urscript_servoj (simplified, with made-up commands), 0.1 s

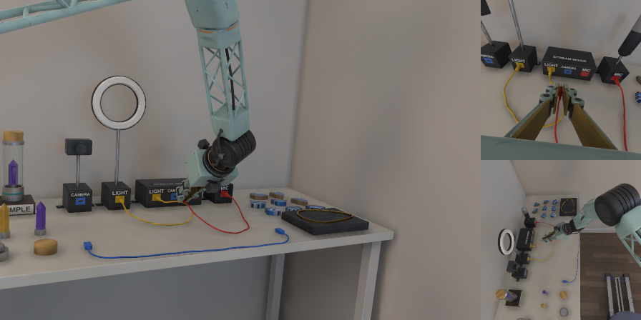R joints -36 66 88 103 43 33, 722 776 73, -2 81 -59, 100 1 -1, 10. Torso joints 225. Base. Camera 122 -573 447, 50 85 -17, 87 -49 8
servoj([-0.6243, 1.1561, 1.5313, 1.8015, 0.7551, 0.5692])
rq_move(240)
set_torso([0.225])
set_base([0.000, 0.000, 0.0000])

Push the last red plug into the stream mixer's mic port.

servoj([-0.6050, 1.2042, 1.3927, 1.7194, 0.7431, 0.6766])
rq_move(254)
